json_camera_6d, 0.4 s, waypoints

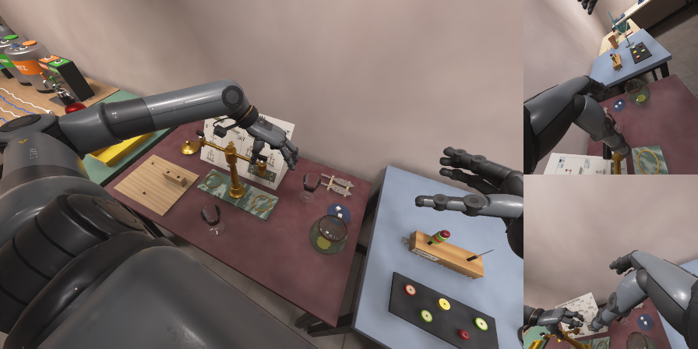R 292 6 343, -66 -31 69, 70 -60 40, 96, tips 17 -13 122, 29 106 123, 6 107 125, -18 107 121. L 32 -36 608, 9 69 72, -98 -8 20, 96, tips 17 13 122, 29 -106 123, 6 -107 125, -13 -40 66. Camera 781, 0 -63 -78
{"right": {"position": [0.292, 0.006, 0.343], "rotation": [-0.290, -0.741, -0.606, 0.697, -0.597, 0.396], "gripper": 0.096, "thumb": [0.017, -0.013, 0.122], "index": [0.029, 0.106, 0.123], "middle": [0.006, 0.107, 0.125], "ring": [-0.018, 0.107, 0.121]}, "left": {"position": [0.032, -0.036, 0.608], "rotation": [-0.193, 0.722, -0.664, -0.977, -0.077, 0.201], "gripper": 0.096, "thumb": [0.017, 0.013, 0.122], "index": [0.029, -0.106, 0.123], "middle": [0.006, -0.107, 0.125], "ring": [-0.013, -0.040, 0.066]}}

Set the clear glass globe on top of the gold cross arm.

{"right": {"position": [0.292, 0.006, 0.343], "rotation": [-0.289, -0.740, -0.607, 0.697, -0.597, 0.396], "gripper": 0.096, "thumb": [0.017, -0.013, 0.122], "index": [0.029, 0.106, 0.124], "middle": [0.006, 0.107, 0.125], "ring": [-0.018, 0.107, 0.121]}, "left": {"position": [0.150, 0.052, 0.621], "rotation": [-0.586, 0.623, -0.518, -0.810, -0.425, 0.405], "gripper": 0.095, "thumb": [0.017, 0.013, 0.122], "index": [0.029, -0.106, 0.124], "middle": [0.006, -0.107, 0.125], "ring": [-0.013, -0.040, 0.066]}}
